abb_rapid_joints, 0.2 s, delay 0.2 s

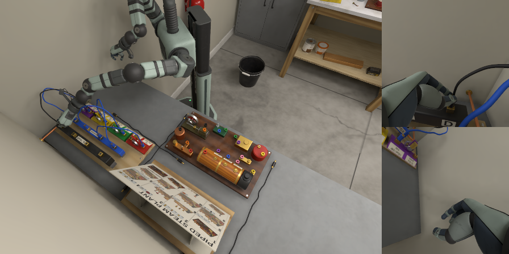R joints 159 -4 61 130 70 -15 38, 401 -91 157, 11 -28 -96, 94 -27 18, 13, tips 13 21 104, 13 57 105, 6 36 62, -8 34 55. L joints 119 19 37 62 34 11 42, 772 258 159, 71 -38 -59, -45 -89 2, 0, tips 16 -30 106, 14 -42 105, 5 -37 58, -9 -34 51. Torso joints 650. Base. Camera 314 1029 994, -15 -49 -86, -93 37 -5
T_ROB_R: MoveAbsJ [159.4,-3.5,61.5,129.9,70.4,-14.6,38.2], vmax, fine, tool0;
T_ROB_R: g_MoveTo 13.2;
T_ROB_R: Set_thumb [12.5,21.0,104.3];
T_ROB_R: Set_index [12.9,57.3,104.9];
T_ROB_R: Set_middle [5.6,36.3,62.4];
T_ROB_R: Set_ring [-8.1,33.6,55.4];
T_ROB_L: MoveAbsJ [119.2,18.9,37.3,61.9,34.4,10.8,42.5], vmax, fine, tool0;
T_ROB_L: g_MoveTo 0.0;
T_ROB_L: Set_thumb [16.3,-29.8,105.5];
T_ROB_L: Set_index [14.1,-42.1,105.2];
T_ROB_L: Set_middle [5.1,-36.7,57.7];
T_ROB_L: Set_ring [-8.5,-34.4,51.0];
Set_torso [650.2];
Set_base [0.0,0.0,0.0];

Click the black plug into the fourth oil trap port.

T_ROB_R: MoveAbsJ [159.4,-3.6,61.4,130.0,70.4,-14.5,38.3], vmax, fine, tool0;
T_ROB_R: g_MoveTo 12.8;
T_ROB_R: Set_thumb [13.2,21.2,104.2];
T_ROB_R: Set_index [12.9,57.4,104.9];
T_ROB_R: Set_middle [5.5,36.5,62.5];
T_ROB_R: Set_ring [-8.1,33.6,55.5];
T_ROB_L: MoveAbsJ [118.8,18.7,37.3,61.4,34.3,10.6,42.5], vmax, fine, tool0;
T_ROB_L: g_MoveTo 6.2;
T_ROB_L: Set_thumb [12.6,-22.8,104.2];
T_ROB_L: Set_index [13.1,-56.2,105.2];
T_ROB_L: Set_middle [5.0,-36.6,61.9];
T_ROB_L: Set_ring [-8.5,-33.4,55.2];
Set_base [-0.2,0.1,0.0];
